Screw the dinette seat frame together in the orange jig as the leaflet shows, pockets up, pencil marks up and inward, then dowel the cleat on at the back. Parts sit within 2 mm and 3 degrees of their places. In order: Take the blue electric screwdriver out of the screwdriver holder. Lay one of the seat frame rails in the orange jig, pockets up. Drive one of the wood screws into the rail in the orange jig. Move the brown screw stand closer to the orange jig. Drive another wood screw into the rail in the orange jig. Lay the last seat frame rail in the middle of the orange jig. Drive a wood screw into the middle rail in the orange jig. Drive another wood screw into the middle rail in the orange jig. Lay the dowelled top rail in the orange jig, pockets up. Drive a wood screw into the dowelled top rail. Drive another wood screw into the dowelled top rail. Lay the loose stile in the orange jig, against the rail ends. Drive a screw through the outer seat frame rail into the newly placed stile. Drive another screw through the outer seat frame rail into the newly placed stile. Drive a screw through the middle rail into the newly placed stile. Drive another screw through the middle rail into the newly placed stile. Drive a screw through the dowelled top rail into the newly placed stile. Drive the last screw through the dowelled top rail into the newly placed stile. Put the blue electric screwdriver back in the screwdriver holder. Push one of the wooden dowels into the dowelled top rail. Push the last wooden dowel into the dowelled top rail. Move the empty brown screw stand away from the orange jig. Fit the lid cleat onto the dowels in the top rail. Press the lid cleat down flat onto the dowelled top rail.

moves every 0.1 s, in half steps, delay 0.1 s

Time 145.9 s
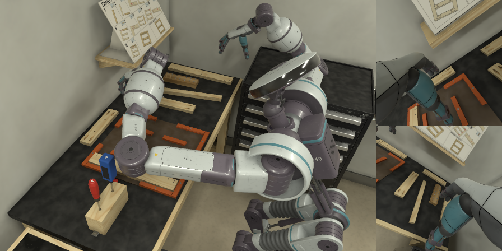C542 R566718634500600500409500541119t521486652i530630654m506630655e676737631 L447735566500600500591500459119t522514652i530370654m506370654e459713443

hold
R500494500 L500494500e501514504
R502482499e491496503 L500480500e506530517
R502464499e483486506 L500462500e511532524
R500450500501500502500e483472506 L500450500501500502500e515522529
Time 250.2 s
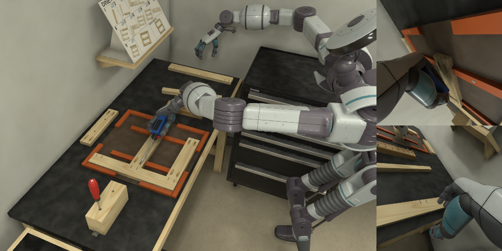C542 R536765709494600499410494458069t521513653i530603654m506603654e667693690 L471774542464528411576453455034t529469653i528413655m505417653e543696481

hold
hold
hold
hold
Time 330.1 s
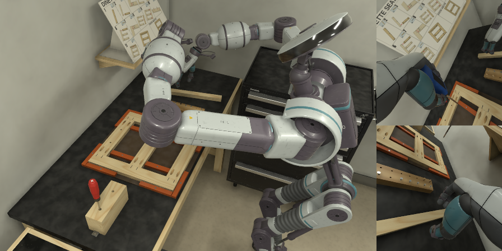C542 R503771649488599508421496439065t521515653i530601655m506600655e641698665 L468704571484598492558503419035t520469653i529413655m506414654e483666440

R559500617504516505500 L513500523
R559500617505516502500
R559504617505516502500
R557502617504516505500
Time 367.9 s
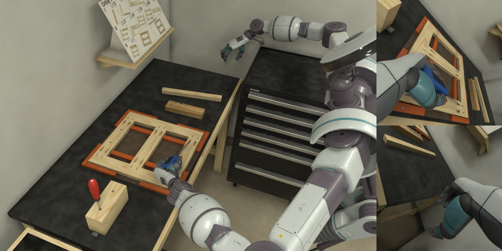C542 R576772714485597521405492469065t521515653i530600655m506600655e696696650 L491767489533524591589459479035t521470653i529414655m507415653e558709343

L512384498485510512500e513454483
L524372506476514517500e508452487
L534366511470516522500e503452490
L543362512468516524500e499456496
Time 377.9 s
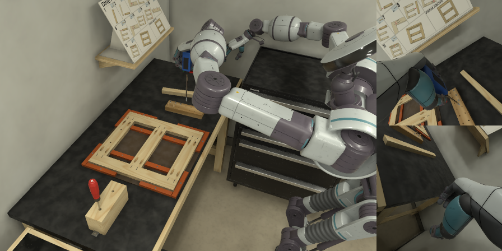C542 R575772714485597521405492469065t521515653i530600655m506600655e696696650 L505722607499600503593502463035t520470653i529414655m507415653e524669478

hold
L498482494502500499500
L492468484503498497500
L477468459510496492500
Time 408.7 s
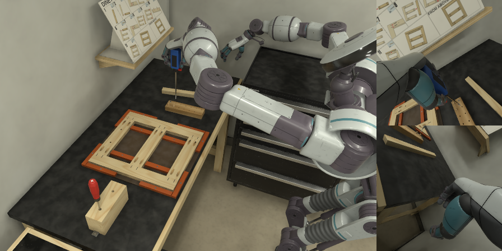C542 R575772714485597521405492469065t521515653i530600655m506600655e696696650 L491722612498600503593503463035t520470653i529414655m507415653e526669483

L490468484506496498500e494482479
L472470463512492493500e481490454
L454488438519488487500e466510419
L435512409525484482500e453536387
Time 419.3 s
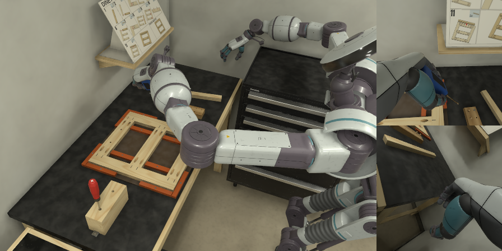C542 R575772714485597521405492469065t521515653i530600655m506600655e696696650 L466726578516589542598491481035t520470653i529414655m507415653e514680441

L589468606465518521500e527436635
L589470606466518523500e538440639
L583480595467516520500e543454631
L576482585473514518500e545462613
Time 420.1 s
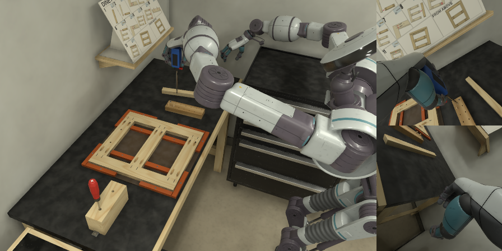C542 R576772714485597521405492469065t521515653i530600655m506600655e696696650 L493718611498600503593503463035t520470653i529414655m507415653e527664483

hold
hold
hold
hold
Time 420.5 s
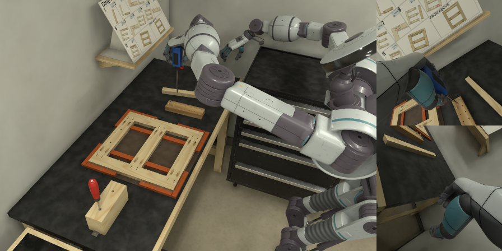C542 R575772714485597521405492469065t521515653i530600655m506600655e696696650 L493718611498600503593503463035t520470653i529414655m507415653e527664483

hold
hold
hold
L489512504
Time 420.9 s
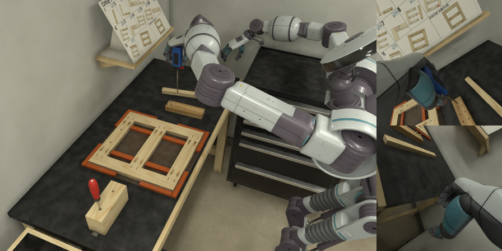C542 R575772714485597521405492469065t521515653i530600655m506600655e696696650 L493718611498600503593503463035t520470653i529414655m507415653e527664483

L477524508
L470534511
L469532513
L474534511
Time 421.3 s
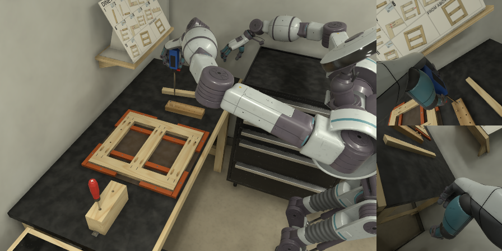C542 R575772714485597521405492469065t521515653i530600655m506600655e696696650 L488724613498600503593503463035t520470653i529414655m507415653e527669486

L479532507e502516512
L486530503e500512506
L494530502501500502500e499512504
L500526500
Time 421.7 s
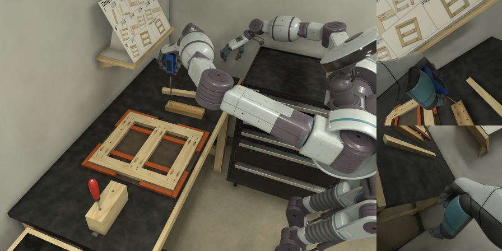C542 R575772714485597521405492469065t521515653i530600655m506600655e696696650 L485732614498600503593503463035t520470653i529414655m507415653e528672487

L503516501
L503510501
L503506501
L498502501
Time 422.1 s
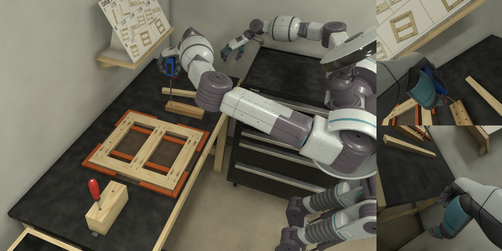C542 R575772714485597521405492469065t521515653i530600655m506600655e696696650 L485734615498600503593503463035t520470653i529414655m507415653e527674487

L495502498
L492502496
L492504496
L497506497
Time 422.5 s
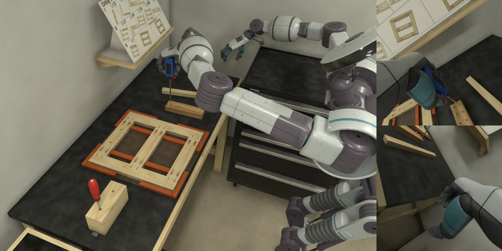C542 R575772714485597521405492469065t521515653i530600655m506600655e696696650 L484735614498600503593503463035t520470653i529414655m507415653e527674487

L503510497
L506512500
L505512502
hold
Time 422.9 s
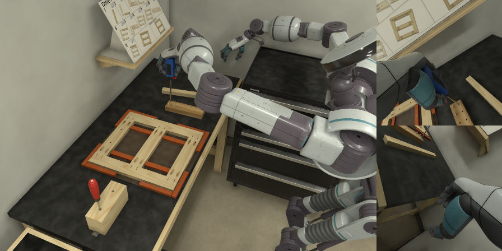C542 R576772714485597521405492469065t521515653i530600655m506600655e696696650 L485735614497600503593504463035t520470653i529414655m507415653e527675487

L501508502
L501502502
L501494502
L501482502
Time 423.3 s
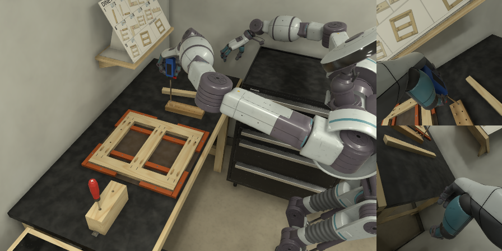C542 R575772714485597521405492469065t521515653i530600655m506600655e696696650 L485735614497600503593503463035t520470653i529414655m507415653e527675487

L500470500
L502460499
L502458499e504478501
L500452500e506472500
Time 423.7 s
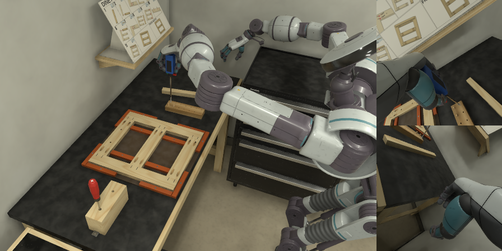C542 R575772714485597521405492469065t521515653i530600655m506600655e696696650 L485727615498600503593503463035t520470653i529414655m507415653e528672487

L500450500e506472500
L500462500e505478502
hold
hold
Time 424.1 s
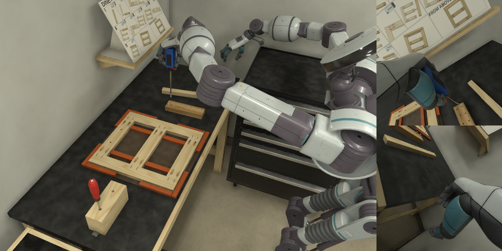C542 R575772714485597521405492469065t521515653i530600655m506600655e696696650 L485722615498600503593503463035t520470653i529414655m507415653e529667487

hold
hold
hold
L499496498
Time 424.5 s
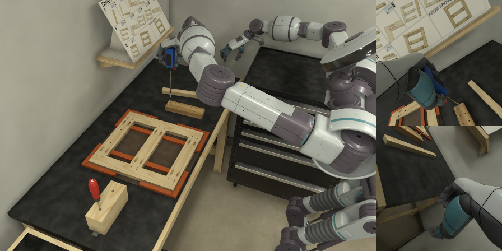C542 R575772714485597521405492469065t521515653i530600655m506600655e696696650 L485722615498600503593503463035t520470653i529414655m507415653e529667487

hold
L499498498
hold
hold
hold
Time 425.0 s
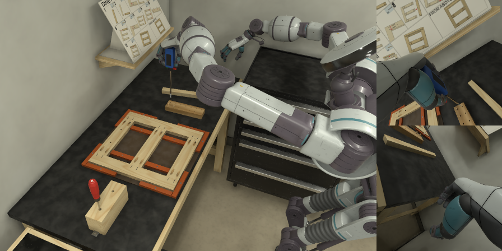C542 R575772714485597521405492469065t521515653i530600655m506600655e696696650 L484722614498600503593503463035t520470653i529414655m507415653e528668487

L498482494502498499500
L495468485504496499500
L485466463509492495500
L471480438516488490500
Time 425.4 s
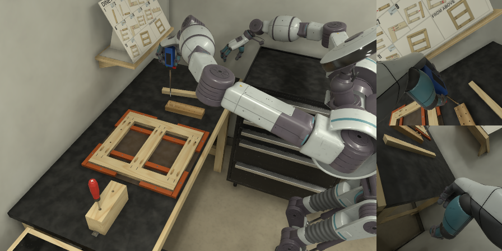C542 R575772714485597521405492469065t521515653i530600655m506600655e696696650 L484717612499600506594503465035t520470653i529414655m507415653e527666483

L456498407523480487500e454510389
L447512389528476483500e451524365
L443524378531476480500e454536355
L443528378533476480500e463548350
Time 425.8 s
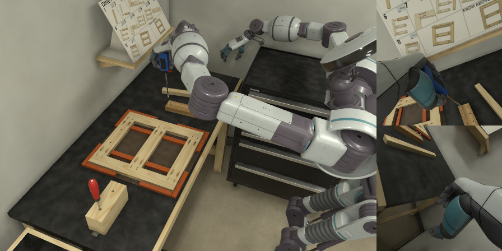C542 R575772714485597521405492469065t521515653i530600655m506600655e696696650 L475718594505597522598500479035t520470653i529414655m507415653e518671457

L441534379533478480500e473552355
L441538383531480480500e484560361
L436538387532482482500e495560363
L430544389534484483500e502566376
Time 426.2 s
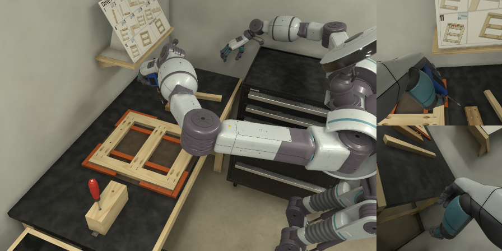C542 R575772714485597521405492469065t521515653i530600655m506600655e696696650 L462726568513586549599489494035t520470653i529414655m507415653e514683428

L423546394534488483500e509566388
L419546400532490484500e515566401
L415550407532494484500e516562420
L411552413532496484500e517564436
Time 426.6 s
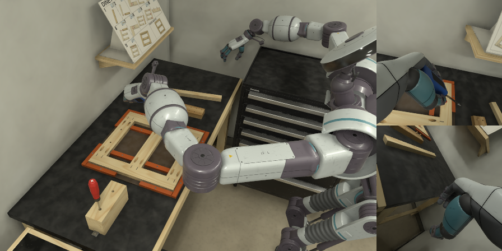C542 R575772714485597521405492469065t521515653i530600655m506600655e696696650 L448734550517573567598480498035t519470653i529414655m507415653e517696407

L409556418532498484500e516568456
L406554421532498484500e515572476
L401558425532500482500e511580502
L401558432530502483500
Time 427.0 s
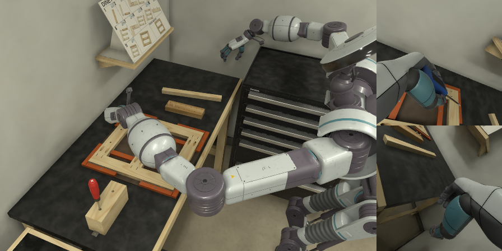C542 R575772714485597521405492469065t521515653i530600655m506600655e696696650 L429745534524553581595469492035t519470653i529414655m507414653e520711402

L407560442529502485500
L415560452526502489500
L430562466522502490500
L448564479518502491500
